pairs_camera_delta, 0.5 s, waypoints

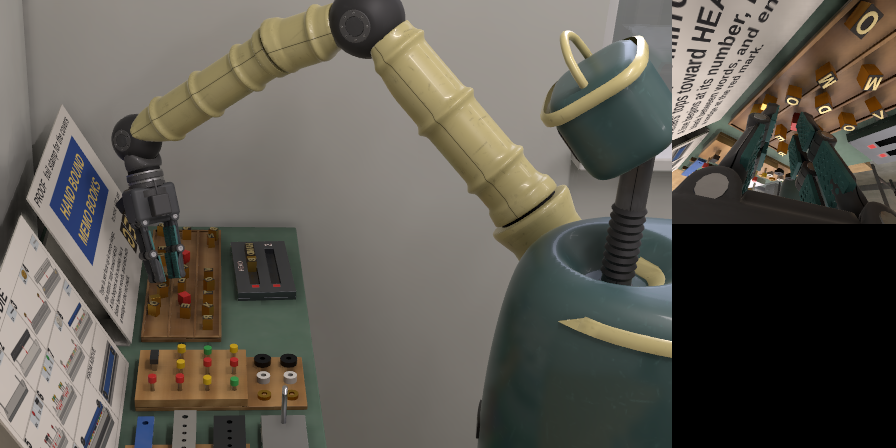R -295 79 1935, 21 98 4, 84 -20 51, 24. Base. Camera 997, 5 -90 -43

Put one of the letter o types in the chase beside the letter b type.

position x=-1 y=+11 z=+8 rotation rx=-0.1 ry=+0.1 rz=+0.2 | base forward=+0 left=+0 turn_left=+0.0
